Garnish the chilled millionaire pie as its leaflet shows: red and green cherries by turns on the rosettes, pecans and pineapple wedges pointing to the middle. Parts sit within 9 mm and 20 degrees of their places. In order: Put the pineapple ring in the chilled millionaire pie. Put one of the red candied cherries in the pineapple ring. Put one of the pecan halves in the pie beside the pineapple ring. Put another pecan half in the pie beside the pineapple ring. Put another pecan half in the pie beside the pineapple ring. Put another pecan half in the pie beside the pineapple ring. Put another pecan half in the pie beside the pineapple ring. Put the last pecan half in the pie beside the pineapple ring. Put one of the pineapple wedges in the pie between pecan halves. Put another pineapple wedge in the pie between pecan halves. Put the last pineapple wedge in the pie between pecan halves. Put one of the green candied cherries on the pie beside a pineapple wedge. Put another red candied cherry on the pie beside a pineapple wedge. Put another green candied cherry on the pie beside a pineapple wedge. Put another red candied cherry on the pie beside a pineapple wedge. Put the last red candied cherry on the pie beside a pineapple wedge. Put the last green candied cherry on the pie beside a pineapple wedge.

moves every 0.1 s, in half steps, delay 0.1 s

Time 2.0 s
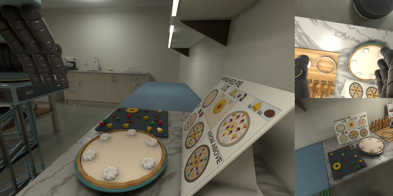C515 R446510301500600500504500600152t500408676i530590678m500590678r470590678e365385363

hold
Ri500503499r500503499
Ri500513494r500513494
Ri500520490r500520490
Ri500527483r500527483
Ri500521485r500521485
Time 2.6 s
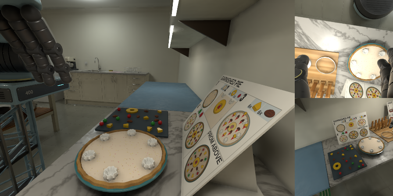C515 R446510301500600500504500600152t500407676i530610668m500590678r470610668e365385363

Ri500514489r500514489
Ri500507494r500507494
hold
hold
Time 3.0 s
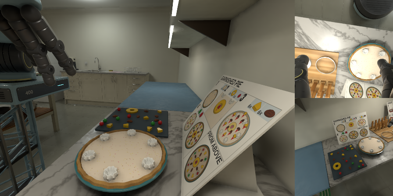C515 R446510301500600500504500600152t500407676i530624657m500590678r470624657e365385363

R501502506t500504500m500497500
R504504519t500507500m500493500
R508508535500502500500t500510500m500490500
R511512551501504502500t500510499m500490499
R513516568503506501500t500510499m500490499
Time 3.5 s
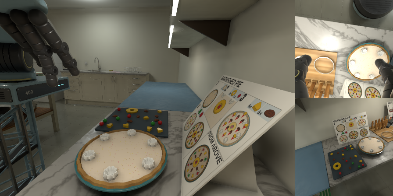C515 R447511306500600500505500600141t500416676i530624657m500581679r470624657e366384366

R519520583502506499500t500508500m500490500
R519524595502506499500t500506500m500490500
R521526603503506501500t500506500m500489500
R522526605503508501500t500507500m500489500
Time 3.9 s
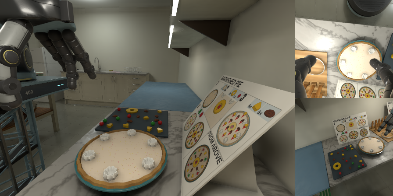C515 R451516324500600501509499600119t500426676i530624657m500568678r470624657e367383372

R522526605503508498500t500508500m500489500
R521528603503506498500t500508500m500489500
R523528602504506500500t500508500m500489500
R523530602504508500500t500509499m500489497
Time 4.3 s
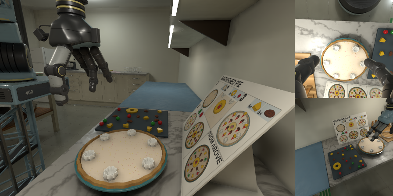C515 R455522346501600503515497599097t500434676i530624657m500554678r470625657e370382377

R521530603503508501500t500509500m500489492
R521530603502506499500t500509500m500489488
R521532603503506498500t500509500m500490486
R522532600503506498500t500509499m500490490
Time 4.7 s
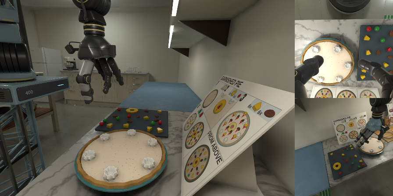C515 R460528368501600504521496598072t500443676i530624657m500539668r470625657e375382381

R520534601503508498500t500510495m500490494
R523534602503508498500t500511490m500490498
R523536602503506498500t500511486m500495500
R522538600504506500500t500510486m500495500
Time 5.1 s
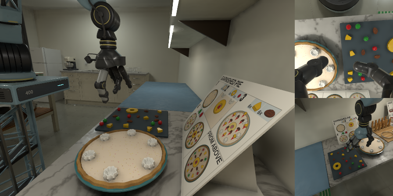C515 R465536390502600505526494596046t500457669i530625657m500527660r470625657e384384384

R521540598504506500500t500509491e551518508
R521542598503508498500t500508496m500498500e555520513
R520546597503508498500t500507499
R520550597503506498500t500506501
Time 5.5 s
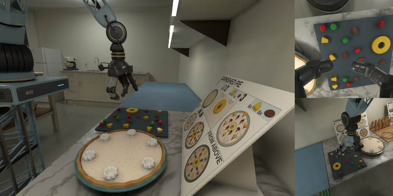C515 R469545411502600507532492595032t500468657i530625657m500524660r470625657e396389387

R520554592503506498500t500503501m500499500
R517552582503506496500t500504499i500498502m500496498r500498502
R515552572503506496500t500501500i500501500m500501500r500501500
R513544555502504499500i500500501m500499500r500500501
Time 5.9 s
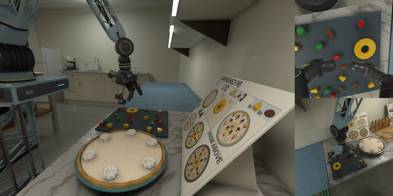C515 R473556430503600509536491593025t500473657i530624657m500522659r470624657e410395395

R509536536502502499500t500501500i500500499m500502501r500500499
R504522519t500501500
R499510507i500501499r500501499
hold
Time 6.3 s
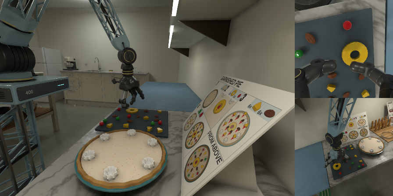C515 R475563437504599510537490592026t500474658i530624657m500523660r470624657e415398398

hold
R500500500
R501510506
R501522511
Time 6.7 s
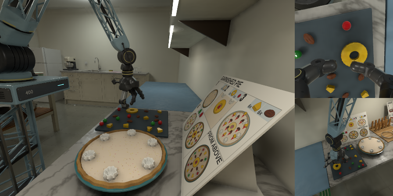C515 R475564437504599510537490592026t500474658i530625657m500523660r470625657e416399399

R501528511
R500526504
R500524500
R499522498
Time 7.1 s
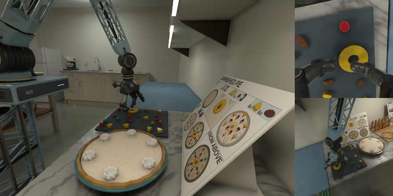C515 R475569439504599510537490592026t500474658i530625657m500523660r470625657e420402401

R500518500
R500512500
R500510500
R500508500
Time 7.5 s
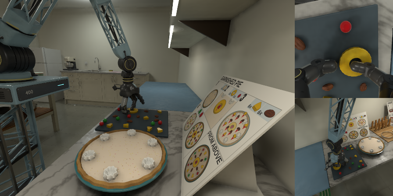C515 R475573439504599510537490592026t500474658i530625657m500523660r470625657e422404401

hold
hold
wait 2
R500502500
hold
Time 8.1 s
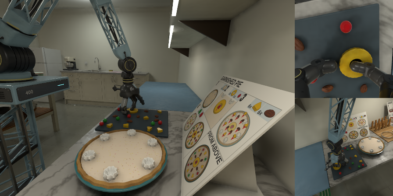C515 R475573439504599510537490592026t500474658i530625657m500523660r470625657e423404402

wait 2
R500498500t500503500m500497500
Rt500505500m500495500
R499498498m500495500
Rt500504500m500495500
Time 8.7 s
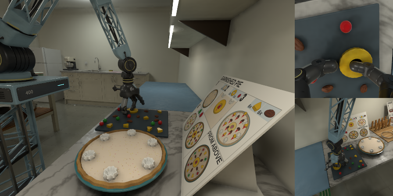C515 R475573439504599510537490592020t500477658i530625657m500520660r470625657e423404401

Rt500503500m500495500
Rt500499500m500498499
R500500500t500500499i500495504m500497498r500495504
R500498500i500494505r500494505
R500490500t500502499i500493506m500496498r500493506
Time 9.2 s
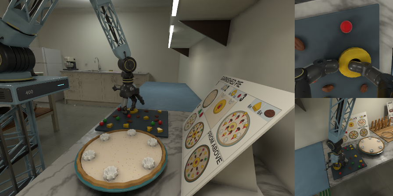C515 R475573438504599510537490592017t500478658i530622659m500518660r470622659e422404401

R499478498i500494505r500494505
R499466487500502500500i500494505r500494505
R501458469500504500500i500494504r500494504
R502458446500504500500
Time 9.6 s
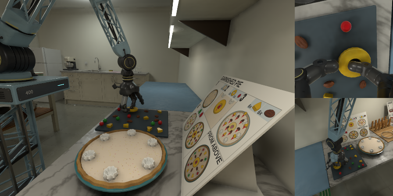C515 R475568437504599509538490592017t500478658i530615665m500518660r470615665e417400399

R503462423500506500500
R503468407501508502500
R505474399501508502500
R505480394500508500500i500499501r500499501
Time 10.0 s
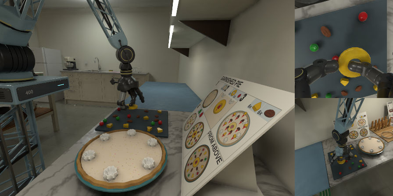C515 R475560420505599510542489590017t500478658i530611667m500518660r470611667e409396387

R505484394500508500500
R503488395498508501500
R504492392498508501500
R505494394500508500500
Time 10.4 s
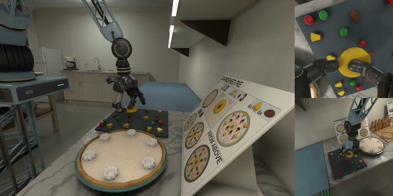C515 R477557394505599509548490587017t500478658i530610668m500518660r470610668e404395377

R504496392500508500500
R504498392500508500500
R503500395498506501500
R505502394498506501500
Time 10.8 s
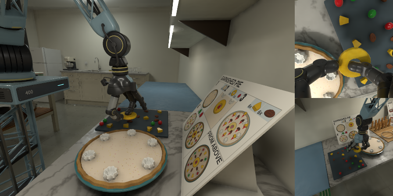C515 R477556372505599509553489584017t500478658i530610668m500518660r470610668e401397366

R505506394499508498500
R504508392499508498500
R503510395500508500500
R503514407500508500500
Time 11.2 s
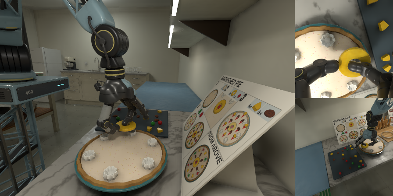C515 R478557352506599509557489582017t500478658i530610668m500518660r470610668e399401355

R502516421498506501500
R502516442497504499500
R503514460
R502508478
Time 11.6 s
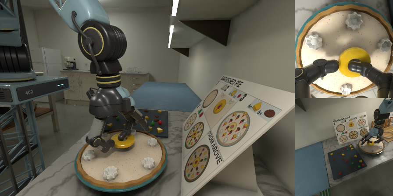C515 R479561336506599508560489579017t500478658i530610668m500518660r470610668e400406348

hold
hold
hold
R502504503
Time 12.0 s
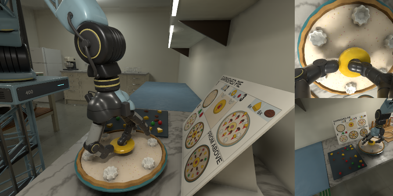C515 R479561335507599508560490579017t500478658i530610668m500518660r470610668e400406348

R507508508
R506514506
R501516502
R500514500
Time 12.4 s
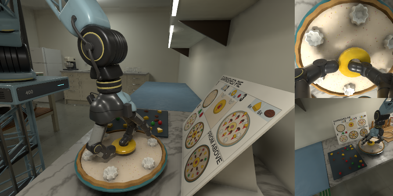C515 R480564336506599508560490579017t500478658i530610668m500518660r470610668e402407348

R500510500
R500506500
hold
hold
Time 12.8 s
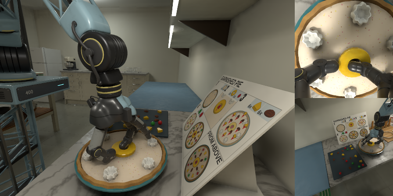C515 R480565336507599508560489579017t500478658i530611667m500518660r470611668e402408347

hold
Rt500501499m500498499
R501498502t500499500i500501500m500499500
Ri500501500m500501500
